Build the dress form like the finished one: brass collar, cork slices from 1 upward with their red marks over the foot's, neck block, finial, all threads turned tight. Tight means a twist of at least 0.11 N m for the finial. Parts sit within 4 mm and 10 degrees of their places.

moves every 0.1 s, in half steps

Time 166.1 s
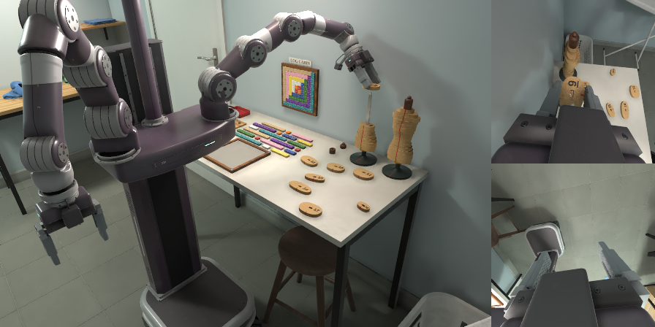C529 R402630398500600500425500434094e400518441 L613609579539574445419500442045e532549577

L497512500
L497512500
L497512500
L497512500
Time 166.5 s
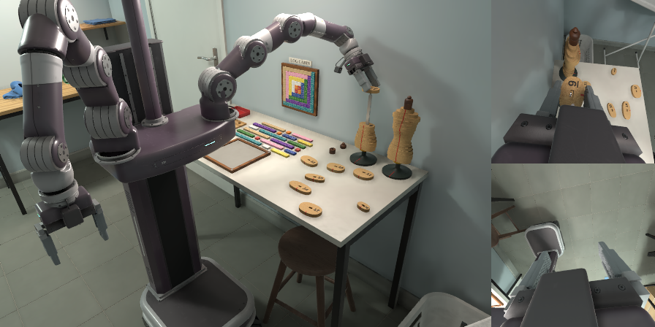C529 R402630398500600500425500434094e400518441 L613612579539574445419500442045e532550577

L497512500
L497512500
L497512500
L500510500
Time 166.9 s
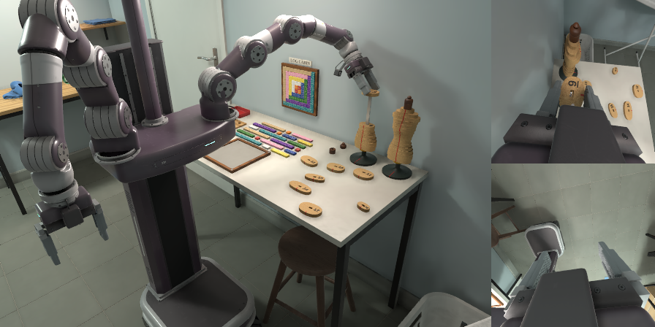C529 R402630398500600500425500434094e400518441 L613615579539574445419500442045e533552577

L499508498
L497502500
hold
hold
L497498500
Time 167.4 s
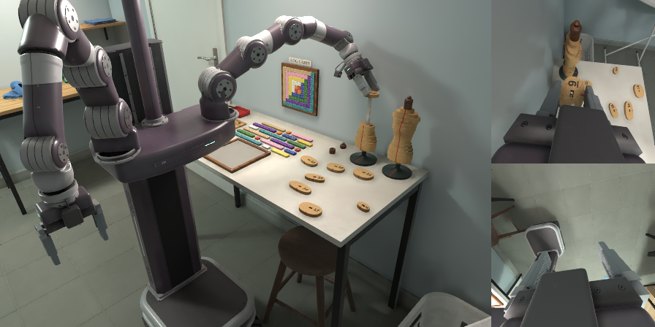C529 R402630398500600500425500434094e400518441 L613616579539574445419500442045e533552578

L497502500
L497520500
L497546500501500502500
L497576500
